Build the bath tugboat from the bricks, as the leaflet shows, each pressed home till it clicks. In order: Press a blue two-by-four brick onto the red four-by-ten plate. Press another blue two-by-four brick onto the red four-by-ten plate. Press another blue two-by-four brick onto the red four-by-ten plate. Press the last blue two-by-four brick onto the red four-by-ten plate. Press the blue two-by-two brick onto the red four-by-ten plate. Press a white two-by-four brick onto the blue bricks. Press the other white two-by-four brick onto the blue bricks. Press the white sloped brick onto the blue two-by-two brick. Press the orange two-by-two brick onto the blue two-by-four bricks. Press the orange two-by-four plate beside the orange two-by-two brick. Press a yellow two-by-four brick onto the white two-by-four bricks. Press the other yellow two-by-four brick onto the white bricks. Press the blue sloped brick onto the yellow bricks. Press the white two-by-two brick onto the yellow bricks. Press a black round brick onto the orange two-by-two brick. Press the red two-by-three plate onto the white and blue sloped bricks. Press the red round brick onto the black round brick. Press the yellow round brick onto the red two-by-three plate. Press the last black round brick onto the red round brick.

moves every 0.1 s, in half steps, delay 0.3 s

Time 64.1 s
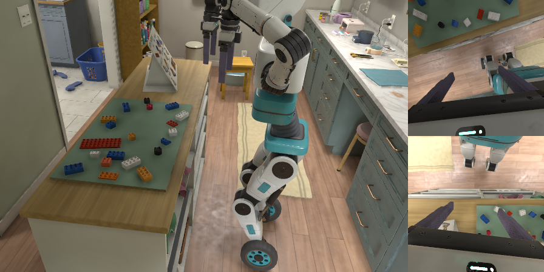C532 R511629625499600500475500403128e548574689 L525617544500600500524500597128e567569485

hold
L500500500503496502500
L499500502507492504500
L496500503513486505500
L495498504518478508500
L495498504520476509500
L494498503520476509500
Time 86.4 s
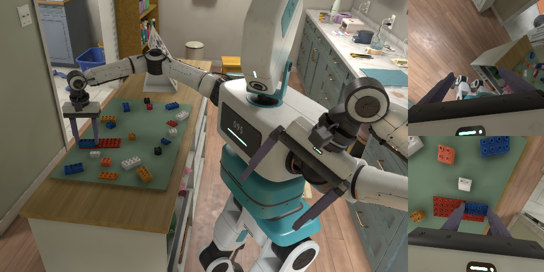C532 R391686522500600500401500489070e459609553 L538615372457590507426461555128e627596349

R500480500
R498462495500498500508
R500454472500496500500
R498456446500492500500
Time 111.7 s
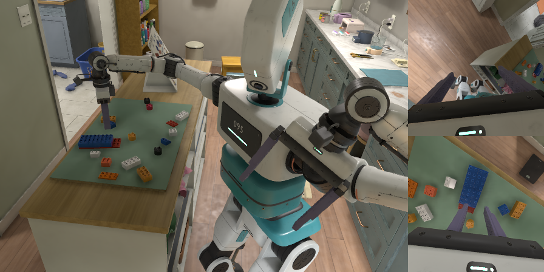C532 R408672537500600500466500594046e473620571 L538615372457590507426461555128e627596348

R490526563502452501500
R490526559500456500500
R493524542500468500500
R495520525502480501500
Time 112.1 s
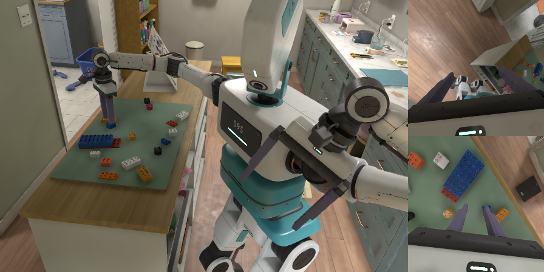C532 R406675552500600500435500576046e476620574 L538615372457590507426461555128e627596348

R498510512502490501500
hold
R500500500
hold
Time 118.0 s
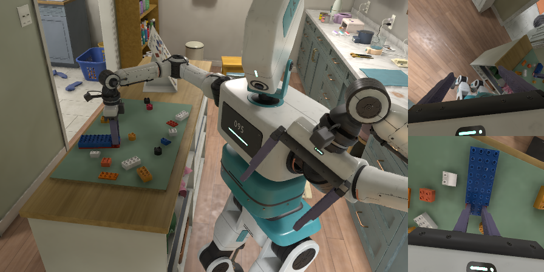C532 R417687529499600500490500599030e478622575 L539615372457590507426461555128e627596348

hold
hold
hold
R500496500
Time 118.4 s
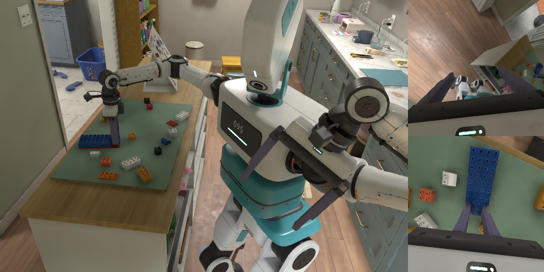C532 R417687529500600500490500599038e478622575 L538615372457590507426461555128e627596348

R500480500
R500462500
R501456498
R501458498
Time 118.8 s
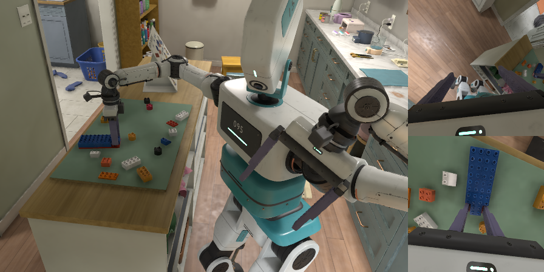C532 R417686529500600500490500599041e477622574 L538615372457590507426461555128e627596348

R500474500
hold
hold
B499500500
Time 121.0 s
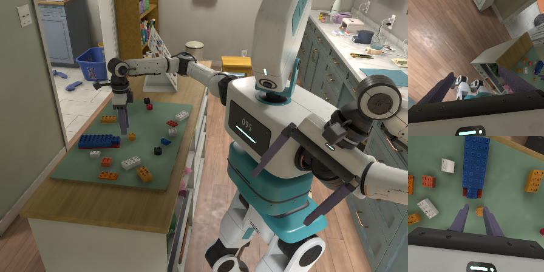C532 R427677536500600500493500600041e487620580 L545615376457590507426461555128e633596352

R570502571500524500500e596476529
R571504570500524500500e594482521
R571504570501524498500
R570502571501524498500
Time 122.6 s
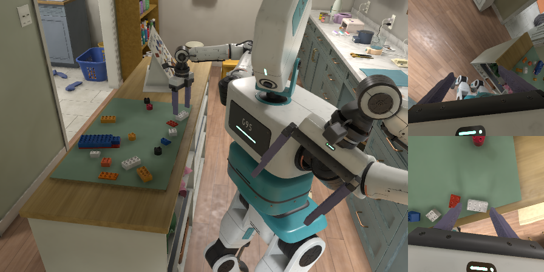C532 R481681590500600500554500584081e556607588 L545615376457590507426461555128e633596352

R500500500
R500510500500500500497e499508502
R500528500e494514503
R500536500
R499530502
R500518500
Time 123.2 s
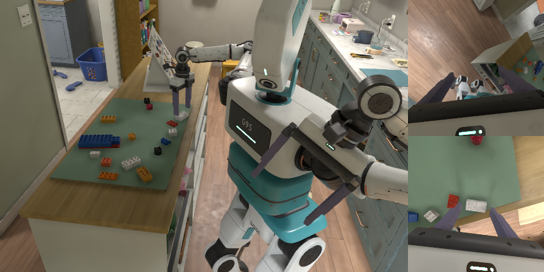C532 R481682590500600500554500584081e556607588 L545615376457590507426461555128e633596352

hold
hold
R500498500500500500474
hold
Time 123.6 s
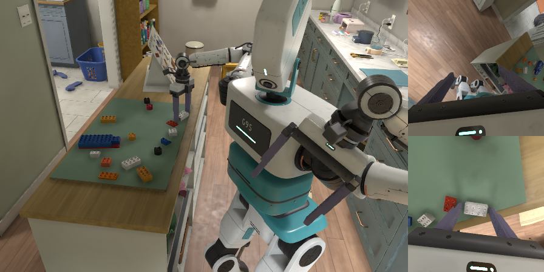C532 R481688590500600500554501584078e556609588 L545615376457590507426461555128e633596352

hold
hold
hold
hold
hold
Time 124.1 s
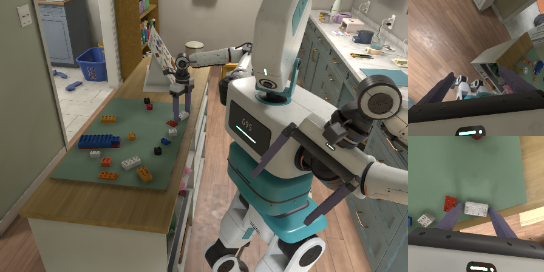C532 R481688590500600500554501584077e556609588 L545615376457590507426461555128e633596352

hold
R498480499
R491458492
R467452472500492500500e470492508
R442456449501482498500e442498518
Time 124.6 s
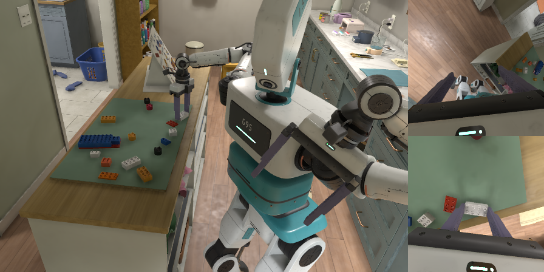C532 R481688590500600500554501584062e556609588 L545615376457590507426461555128e633596352

R425472437501478498500e418502520
R419488432500478500500e408506517
R417496428499476502500e402510511
R417500428499476502500e399516505
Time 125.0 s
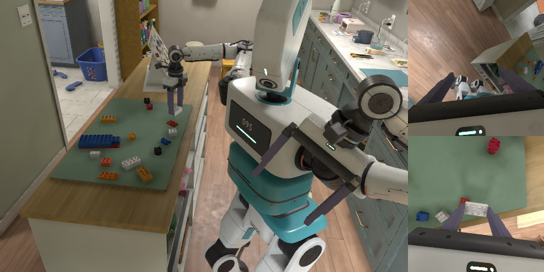C532 R472678582500600500547500588062e549607590 L545615376457590507426461555128e633596352

R417502431500478500500
R417500431500478500500
R417500428499476502500
R418500429499476502500
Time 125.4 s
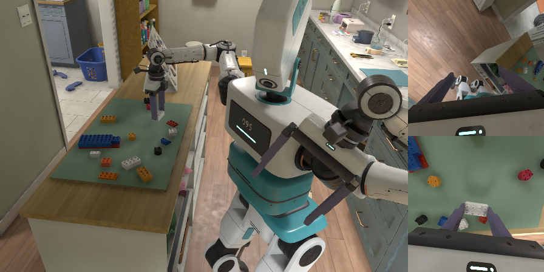C532 R456677568500600500532500595062e527609592 L545615376457590507426461555128e633596351

R417500431499478502500
R417500431499478502500
R417500431501476503500
R419500432501478503500
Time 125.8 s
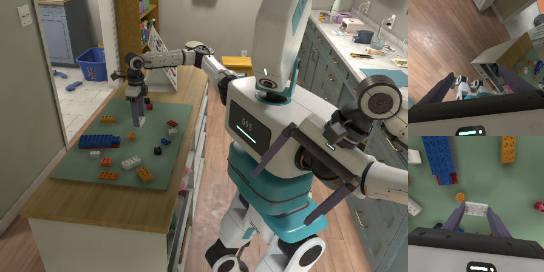C532 R435677551501600500513500599062e503614588 L545615376457590507426461555128e633596351

R429500439501480503500
R442502449502484501500
R460506466499490502500
R476512482499496502500e481502480
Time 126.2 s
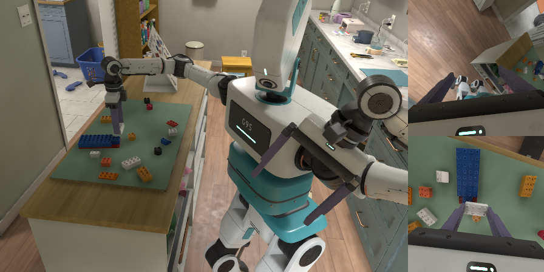C532 R417677535500600500496500600062e482622576 L545615376457590507426461555128e633596351

R491510492e494496494
R497504498
hold
hold
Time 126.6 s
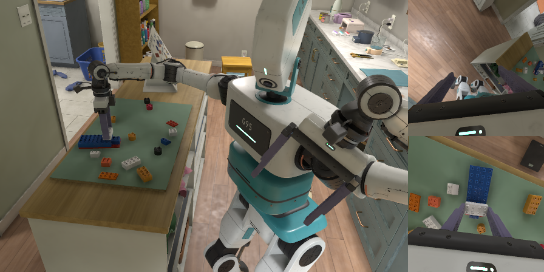C532 R410678529500600500489500599062e473624567 L545615376457590507426461555128e633596351

R500504500500498500500
R500510500
R500512500
R500510500
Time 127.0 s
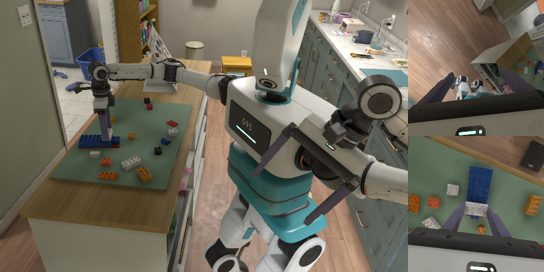C532 R409679529500600500489500599062e473624567 L545615376457590507426461555128e633596351

R500514500
R500522500
R500530500
R500538500
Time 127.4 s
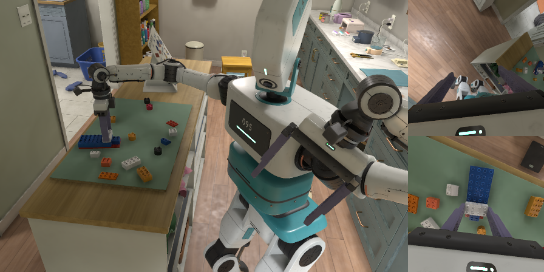C532 R409681528500600500489500599062e473624567 L545615376457590507426461555128e633596351

R500538500
hold
hold
R500516500
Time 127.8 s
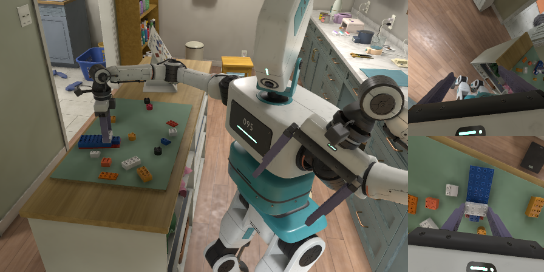C532 R409682528499600500489500599062e473625568 L546615376457590507426461555128e633596351

R500502500501500498511
R500500500
hold
hold
hold
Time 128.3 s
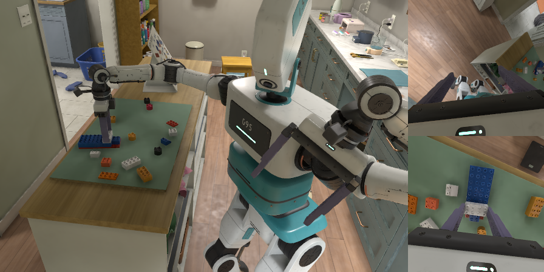C532 R409682528500600500489500599062e473625568 L545615376457590507426461555128e633596351

hold
R500496500
R500480500
R501460498500500500508
R509442489500506500500
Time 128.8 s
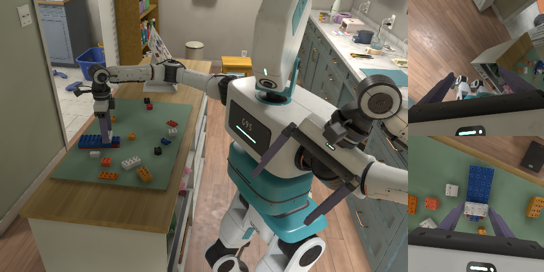C532 R409682528500600500489500599073e473625567 L545615376457590507426461555128e633596352

R519438479500514500500
R529456468501524498500
R537478459501532498500
R540498454500536500500
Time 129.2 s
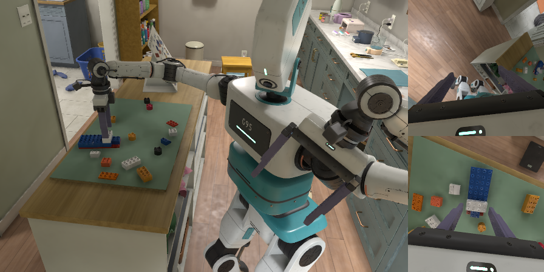C532 R410675528500600500489500599073e472623567 L545615376457590507426461555128e633596352

R542508455498536499500
R542516455499536497500
R539520455501536498500
R540522454500534500500
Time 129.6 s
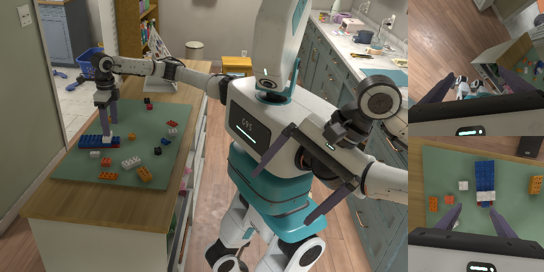C532 R418667519499600501513500599081e472622566 L545615376457590507426461555128e633596352

R541522456498536499500
R540522458498536499500
R539524455500536500500
R538526457501536498500
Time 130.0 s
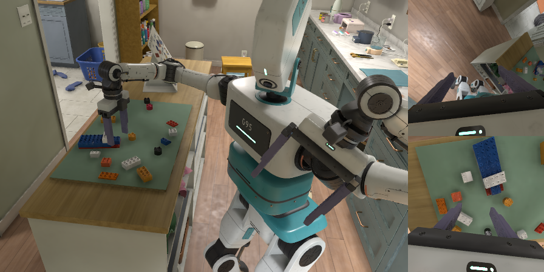C532 R427671509499600501539500592081e471624566 L545615376457590507426461555128e633596352

R536524461501532498500e491502491
R528524470500524500500
R517520482498516499500
R508512491498508499500
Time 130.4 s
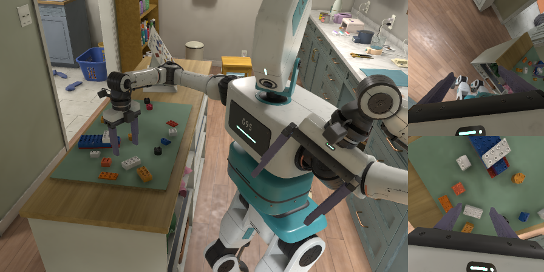C532 R435677499500600500563500578081e470626564 L545615376457590507426461555128e633596352

hold
R500500500
hold
R499504502500500500497
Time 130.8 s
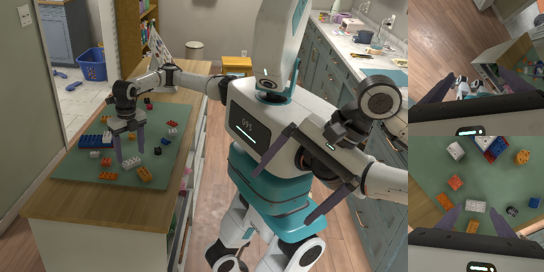C532 R440681495500600500573500569081e469626563 L545615376457590507426461555128e633596352

R499520502
R499534502
R498534499
R498524499
R500512500
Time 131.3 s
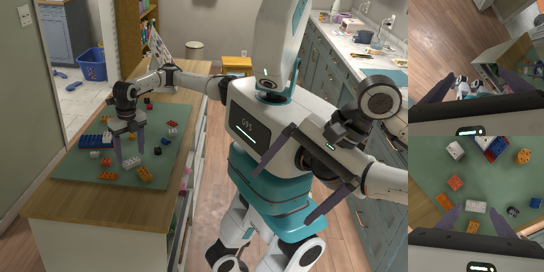C532 R440683495500600500573500569081e469627563 L545615376457590507426461555128e633596352

hold
hold
R500500500500500500474
hold
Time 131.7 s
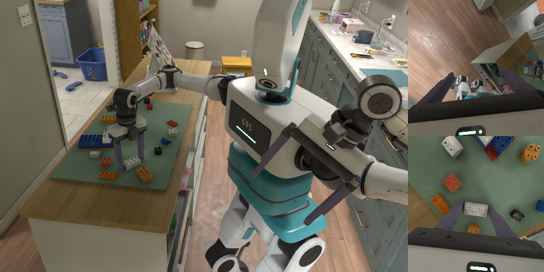C532 R439688495500600500573500569078e470628563 L545615376457590507426461555128e633596352

hold
hold
hold
hold
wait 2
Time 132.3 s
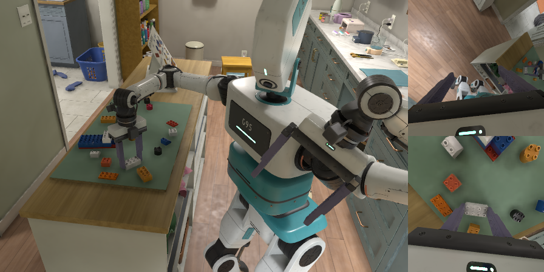C532 R439688495500600500573500569062e470628563 L545615376457590507426461555128e633596352

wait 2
R496480503500498500500
R491460509500494500500
R474452522500482500500
R457456536500468500500
R448466544500462500500
R446472548500462500500
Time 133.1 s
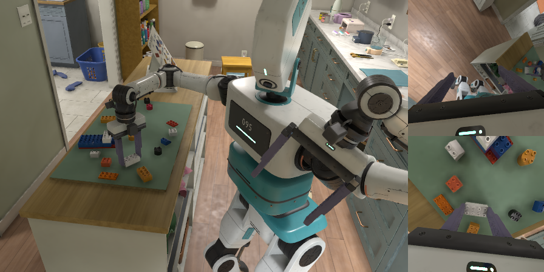C532 R438684496500600500571500570062e469627563 L545615376457590507426461555128e633596352

R443476548500462500500
R443478548500462500500
R442478550501462503500
R442480550501462503500
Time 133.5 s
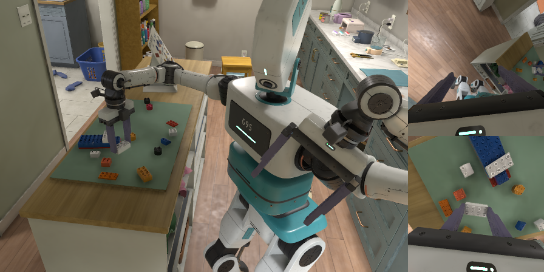C532 R428676505500600500550500586062e470625564 L545615376457590507426461555128e633596352

R440484549501462503500
R441492547501462503500
R444504547501464503500
R450516543502466501500
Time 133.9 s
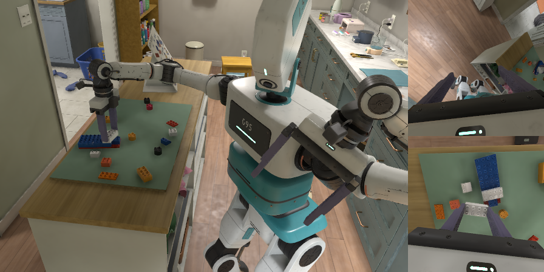C532 R415671516501600500523500597062e469623563 L545615376457590507426461555128e633596352

R466526527500474500500
R484528512499484502500
R495518504501492503500
hold
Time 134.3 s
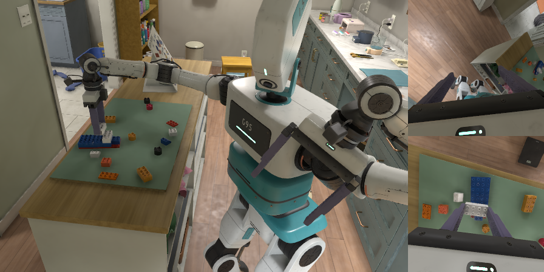C532 R404671525500600500499500600062e467623560 L545615376457590507426461555128e633596352

hold
R501510498
R501520498
R503522499
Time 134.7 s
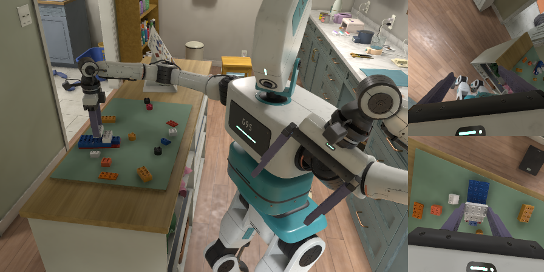C532 R401675528500600500488500599062e467624560 L545615376457590507426461555128e633596352

R503520499500502500500
R500516500
R500514500
R500516500
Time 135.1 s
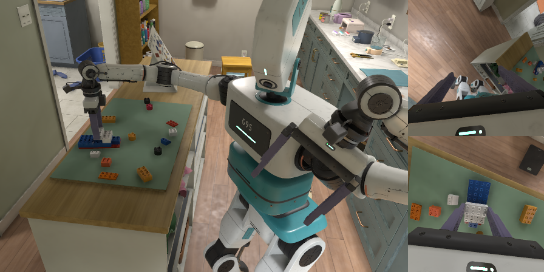C532 R401678527500600500489500599062e467625560 L545615376457590507426461555128e633596352

R500524500
R500532500
R500538500
R500538500
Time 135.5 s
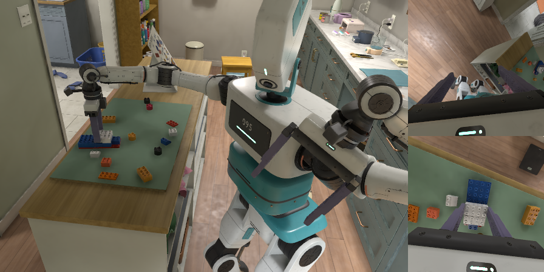C532 R401681528499600500489500599062e467626561 L545615376457590507426461555128e633596352

hold
hold
R500518500
R500504500499500497511
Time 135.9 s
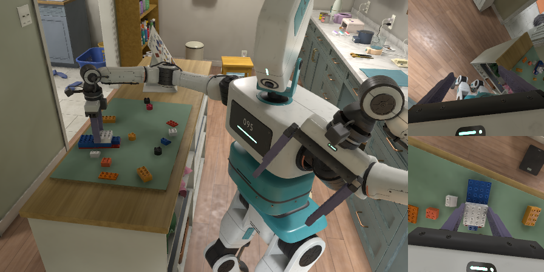C532 R401682528499600500489500599062e468626561 L546615376457590507426461555128e633596351

R500500500
hold
hold
R501496498
R501480498
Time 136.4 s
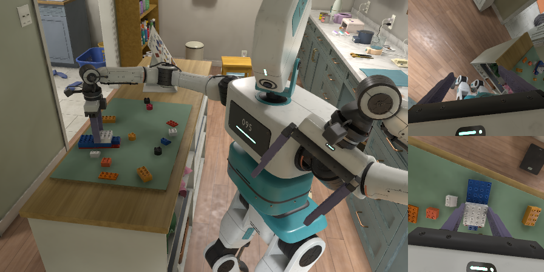C532 R401682528500600500489500599062e468626561 L545615376457590507426461555128e633596352

R499462497500496500476
R499454493500482500500
R501454487500464500500
R501466478500450500500
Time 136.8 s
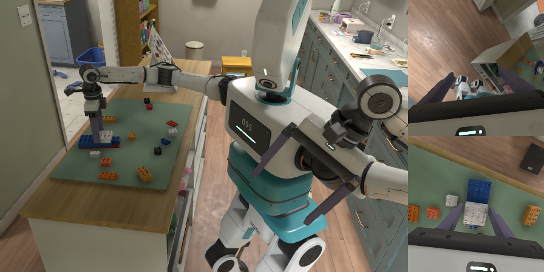C532 R401680527500600500489500599073e467625561 L545615376457590507426461555128e633596352

R501482470500442500500
R501498466500438500500e488494484
R502508464500436500500e490496485
R503512465500436500500e490502485
